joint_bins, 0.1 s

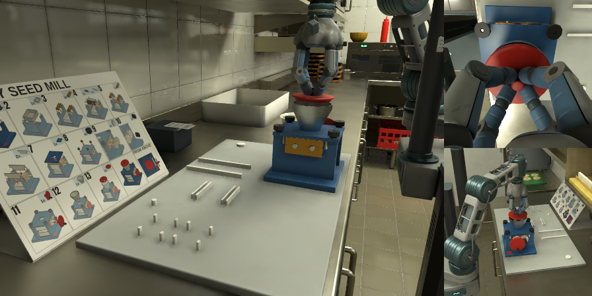R joints -57 -72 23 66 -46 89 129, -144 421 1085, -2 1 -100, 71 71 -1, 12, tips 0 -15 156, 15 0 157, 0 16 157, -16 0 157. Torso joints 569. Base. Camera -1016 297 1199, 88 37 -30, 39 -92 1

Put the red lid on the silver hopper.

135 121 133 122 127 127 129 0 128 128 128 128 128 128 128 128 128 128 128 128 128 128 128 128
